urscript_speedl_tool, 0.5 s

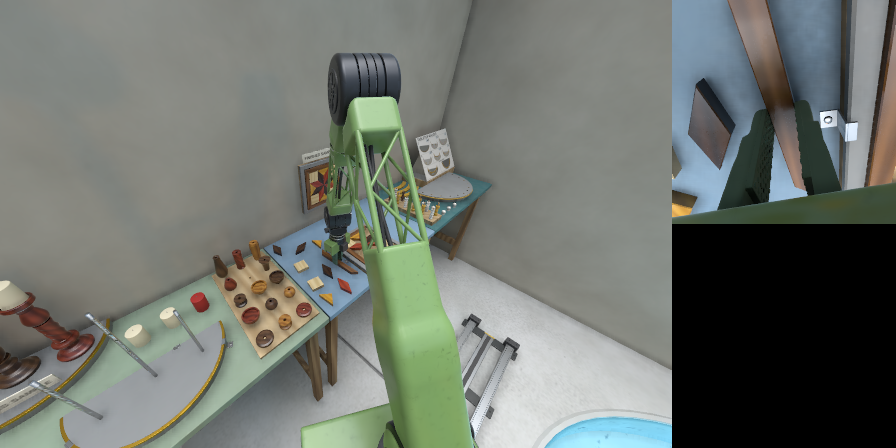R 6 710 703, 1 100 0, 67 0 74, 20. Base. Head -12 36. Camera 721, 0 58 81, 100 0 0

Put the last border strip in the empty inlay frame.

speedl(in_tool([-0.009, 0.060, -0.075, 0.00, 0.00, 0.02]), a=5)
rq_move(225)
set_base([0.000, 0.000, 0.000])
set_head([0.00, 0.00])
